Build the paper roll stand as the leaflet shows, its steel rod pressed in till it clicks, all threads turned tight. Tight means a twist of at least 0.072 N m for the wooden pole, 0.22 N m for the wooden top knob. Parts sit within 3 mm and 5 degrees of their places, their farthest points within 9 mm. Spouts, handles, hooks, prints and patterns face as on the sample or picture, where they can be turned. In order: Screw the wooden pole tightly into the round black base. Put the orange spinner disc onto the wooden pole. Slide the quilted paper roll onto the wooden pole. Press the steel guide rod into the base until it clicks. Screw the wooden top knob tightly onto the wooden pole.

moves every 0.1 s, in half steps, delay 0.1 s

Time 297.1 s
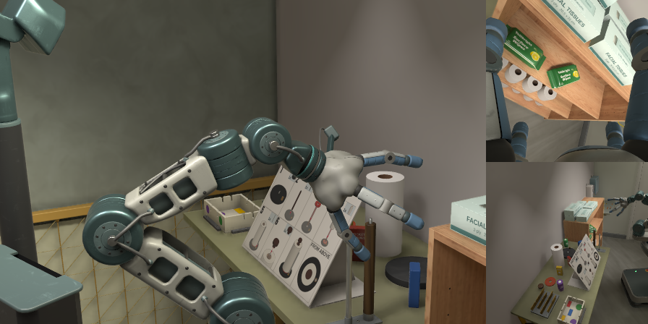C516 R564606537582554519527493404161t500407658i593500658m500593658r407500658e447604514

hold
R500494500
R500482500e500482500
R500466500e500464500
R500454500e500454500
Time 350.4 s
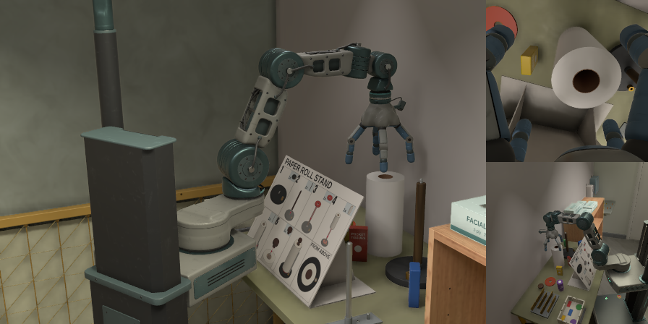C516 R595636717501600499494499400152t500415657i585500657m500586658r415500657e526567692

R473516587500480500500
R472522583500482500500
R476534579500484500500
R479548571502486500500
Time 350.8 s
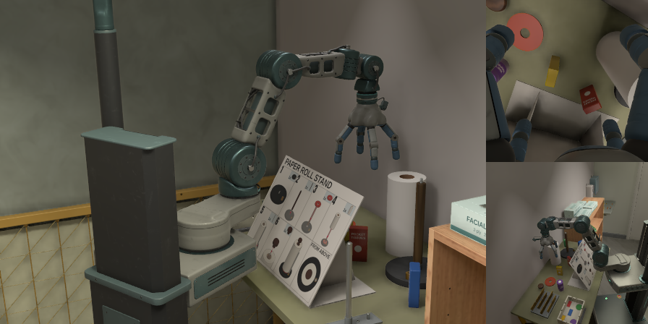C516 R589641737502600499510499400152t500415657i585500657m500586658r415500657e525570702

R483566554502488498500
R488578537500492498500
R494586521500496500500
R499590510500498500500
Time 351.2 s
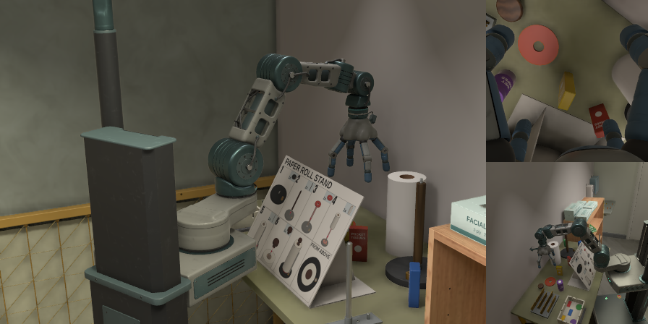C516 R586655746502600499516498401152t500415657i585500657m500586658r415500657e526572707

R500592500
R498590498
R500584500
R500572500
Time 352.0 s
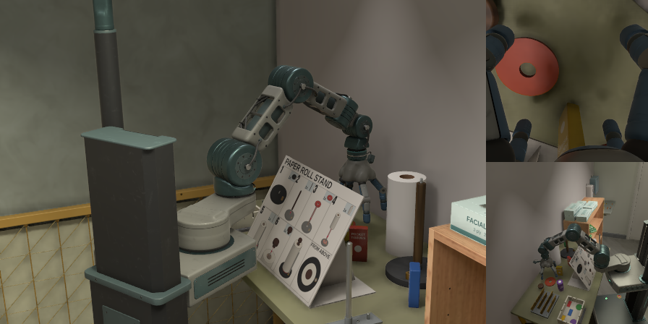C516 R586685747502600498516498401152t500415657i585500657m500586658r415500657e534581714

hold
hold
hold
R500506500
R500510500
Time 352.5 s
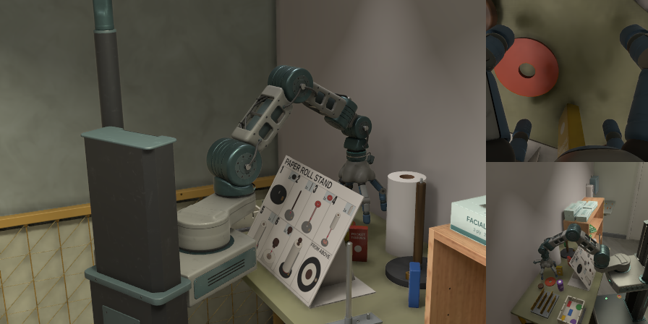C516 R586686747503600498516498401152t500415657i585500657m500586658r415500657e534581714

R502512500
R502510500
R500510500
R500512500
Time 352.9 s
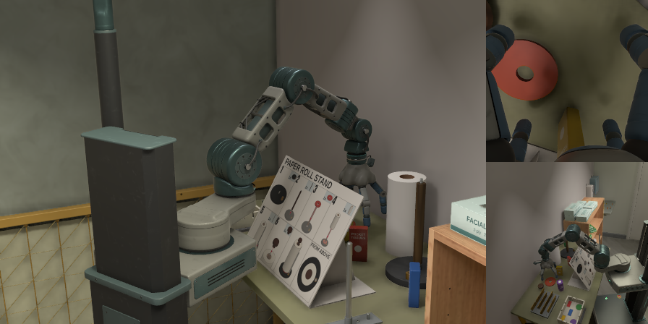C516 R586688747503600498516498401152t500415657i585500657m500586658r415500657e535582715

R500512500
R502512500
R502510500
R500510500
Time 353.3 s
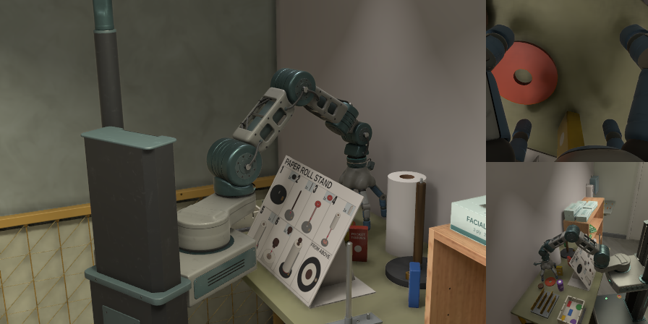C516 R586691747503600498516498401152t500415657i585500657m500586658r415500657e536583715

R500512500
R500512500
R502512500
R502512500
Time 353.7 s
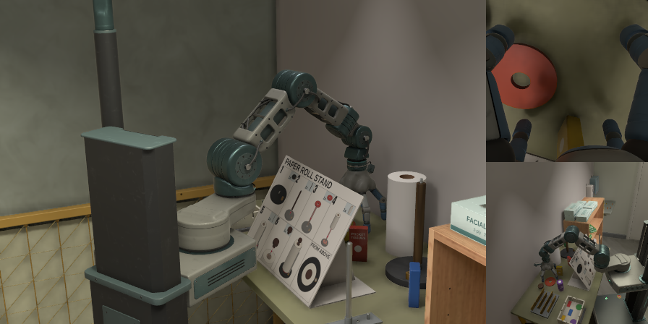C516 R586693747503600498516498401152t500415657i585500657m500586658r415500657e537585716

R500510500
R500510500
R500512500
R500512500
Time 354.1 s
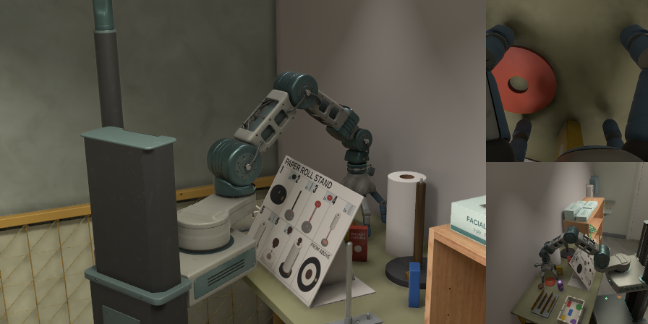C516 R587696747503600498516498401152t500415657i585500657m500586658r415500657e537586716

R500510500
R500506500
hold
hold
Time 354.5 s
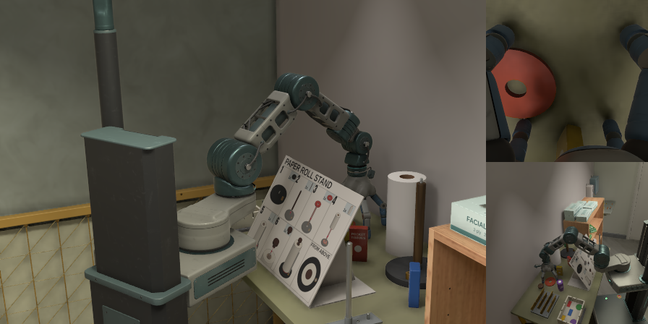C516 R587697747503600498516498401152t500415657i585500657m500586658r415500657e538587717

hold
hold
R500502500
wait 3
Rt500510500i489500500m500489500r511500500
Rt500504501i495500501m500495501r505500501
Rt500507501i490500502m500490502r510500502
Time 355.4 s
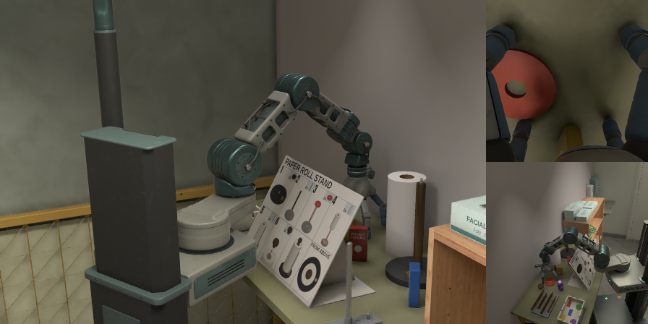C516 R587697747503600498516498401141t500420658i580500658m500581658r419500658e538587717

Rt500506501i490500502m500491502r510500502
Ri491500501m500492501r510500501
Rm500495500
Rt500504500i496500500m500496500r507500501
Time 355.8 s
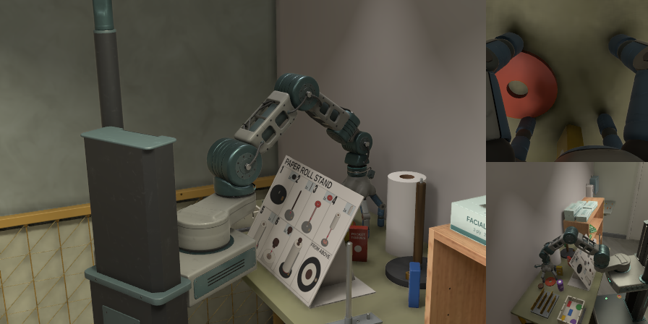C516 R587697747502600498516498401128t500425659i571500659m500573660r425500659e538587717

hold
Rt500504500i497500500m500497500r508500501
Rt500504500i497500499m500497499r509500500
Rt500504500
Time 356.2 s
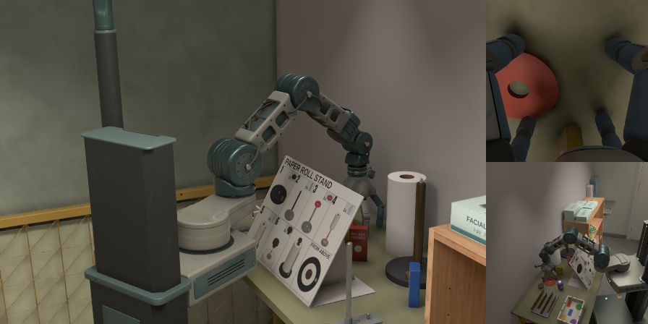C516 R587697747502600498516498401121t500427658i566500659m500567659r426500658e538587717

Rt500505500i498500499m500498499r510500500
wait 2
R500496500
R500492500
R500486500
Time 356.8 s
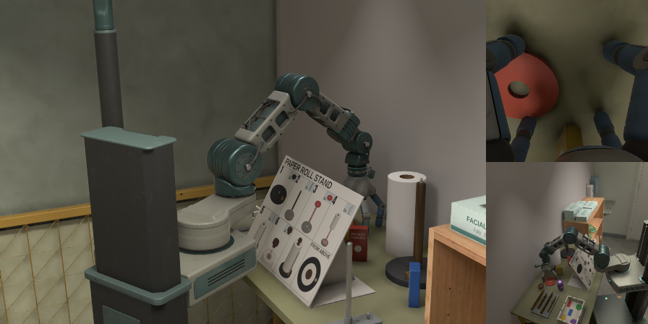C516 R587697747503600498516498401120t500427658i565500658m500566658r426500658e538587717

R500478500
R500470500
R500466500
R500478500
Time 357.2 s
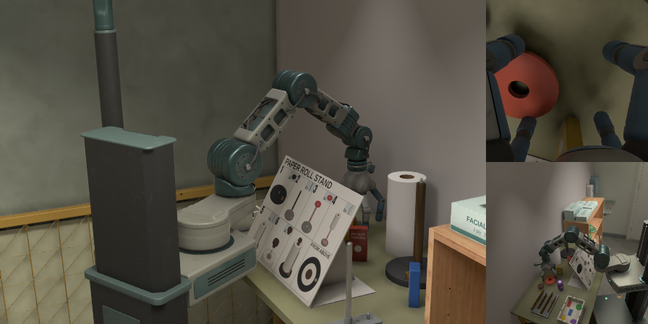C516 R587691747503600498516498401120t500427658i565500658m500566658r426500658e536584715

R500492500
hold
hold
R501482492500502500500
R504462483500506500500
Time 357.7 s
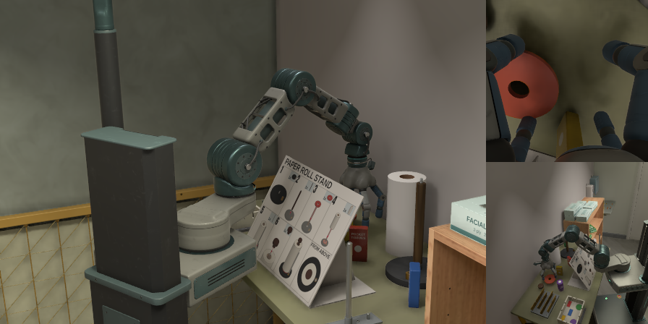C516 R587690747503600498516498401120t500427658i565500658m500566658r426500658e535583714

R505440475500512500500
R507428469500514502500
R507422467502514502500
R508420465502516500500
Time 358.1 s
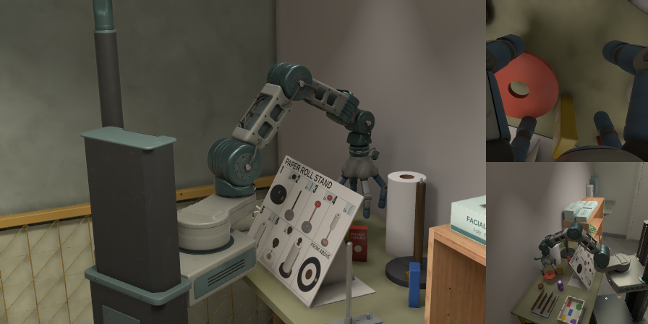C516 R588676741503600499508498400120t500427658i565500658m500566658r426500658e531576708

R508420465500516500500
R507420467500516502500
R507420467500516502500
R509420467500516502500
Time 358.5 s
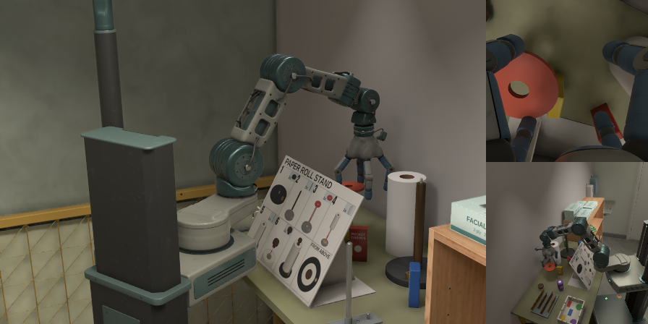C516 R589659734502600499496500400120t500427658i565500658m500566658r426500658e527570702

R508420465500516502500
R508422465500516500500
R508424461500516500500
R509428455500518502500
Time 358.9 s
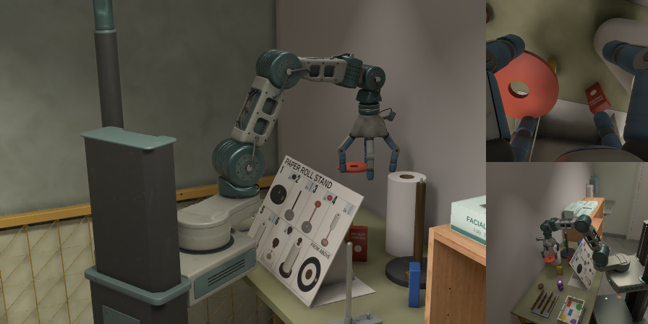C516 R591642726502600500484500401120t500427658i565500658m500566658r426500658e524567697

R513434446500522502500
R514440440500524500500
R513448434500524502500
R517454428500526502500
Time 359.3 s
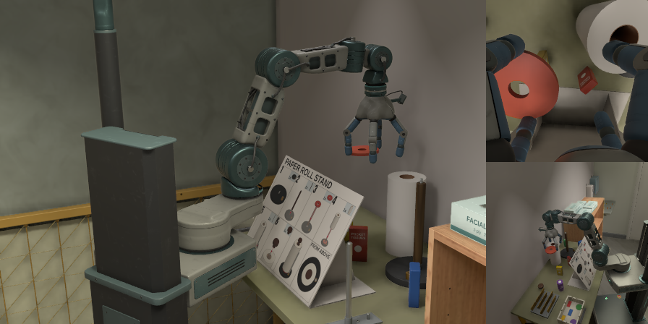C516 R594628715502600500468500405120t500427658i565500658m500566658r426500658e524566691

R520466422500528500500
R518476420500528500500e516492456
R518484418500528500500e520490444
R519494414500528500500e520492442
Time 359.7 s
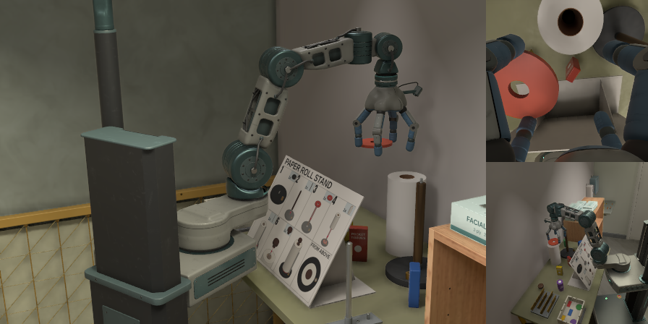C516 R598620698502600500449501414120t500427658i565500658m500566658r426500658e528564682

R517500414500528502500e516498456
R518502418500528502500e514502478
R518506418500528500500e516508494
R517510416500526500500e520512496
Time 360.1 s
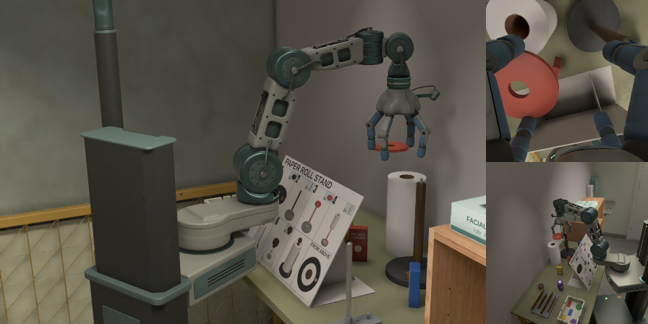C516 R602620679501600500432501426120t500427658i565500658m500566658r426500658e531565676

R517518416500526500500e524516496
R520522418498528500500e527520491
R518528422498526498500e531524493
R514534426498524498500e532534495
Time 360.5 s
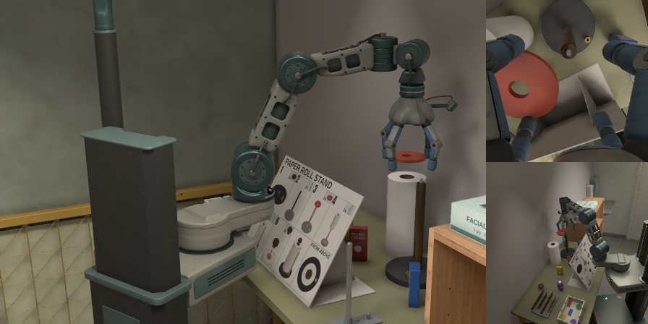C516 R606623662501600500419501442120t500427658i565500658m500566658r426500658e538569675

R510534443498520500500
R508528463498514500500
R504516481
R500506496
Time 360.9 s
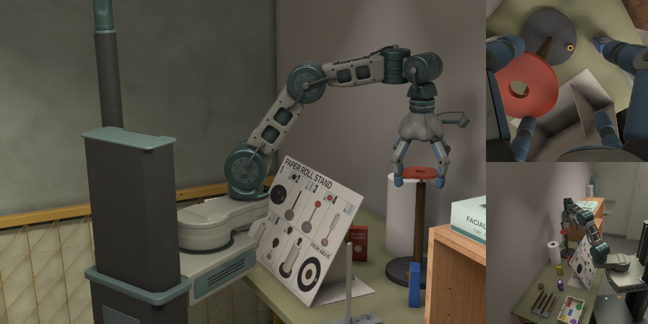C516 R608629651501600500412501452120t500427658i565500658m500566658r426500658e542573673

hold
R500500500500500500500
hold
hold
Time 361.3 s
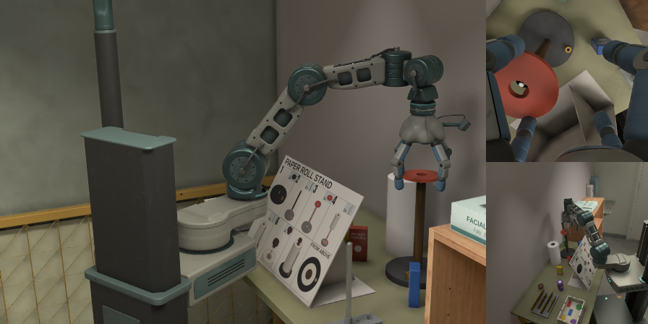C516 R608630650501600499412501453120t500427658i565500658m500566658r426500658e542574674

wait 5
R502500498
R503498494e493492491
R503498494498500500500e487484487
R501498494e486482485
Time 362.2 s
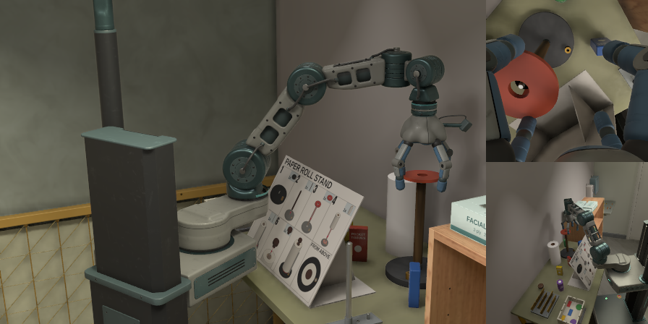C516 R609630650501600499412500453120t500427658i565500658m500566658r426500658e542574673

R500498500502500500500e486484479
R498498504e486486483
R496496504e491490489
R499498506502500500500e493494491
